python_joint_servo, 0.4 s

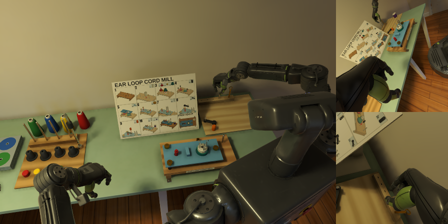R joints 100 50 -115 80 82 -38 25, 624 -303 896, 4 -3 -100, 97 22 3, 6, tips 15 32 124, 15 62 126, 7 44 75, -10 40 66, -22 39 60. L joints 77 99 -69 102 127 -80 -62, 332 431 996, -1 -1 -100, -40 92 0, 25, tips 15 -19 125, 15 -74 125, 7 -44 74, -10 -40 66, -21 -39 60. Torso joints 379. Base. Camera -144 405 1770, 63 -32 -71, -48 -88 -3
right.servo_j([1.742, 0.865, -2.007, 1.397, 1.424, -0.664, 0.431])
right.gripper.move(0.006)
right.move_thumb(0.015, 0.032, 0.124)
right.move_index(0.015, 0.062, 0.126)
right.move_middle(0.007, 0.044, 0.075)
right.move_ring(-0.010, 0.040, 0.066)
right.move_little(-0.022, 0.039, 0.060)
left.servo_j([1.347, 1.720, -1.202, 1.785, 2.210, -1.405, -1.087])
left.gripper.move(0.025)
left.move_thumb(0.015, -0.019, 0.125)
left.move_index(0.015, -0.074, 0.125)
left.move_middle(0.007, -0.044, 0.074)
left.move_ring(-0.010, -0.040, 0.066)
left.move_little(-0.021, -0.039, 0.060)
torso.move(0.379)
base.move(0.000, 0.000, 0.000)

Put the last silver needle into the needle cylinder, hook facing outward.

right.servo_j([1.661, 0.785, -2.015, 1.217, 1.168, -0.684, 0.932])
right.move_thumb(0.015, 0.031, 0.124)
right.move_little(-0.021, 0.039, 0.060)
left.servo_j([1.347, 1.723, -1.202, 1.787, 2.211, -1.404, -1.088])
left.move_thumb(0.015, -0.019, 0.124)
left.move_ring(-0.010, -0.040, 0.065)
left.move_little(-0.022, -0.039, 0.059)
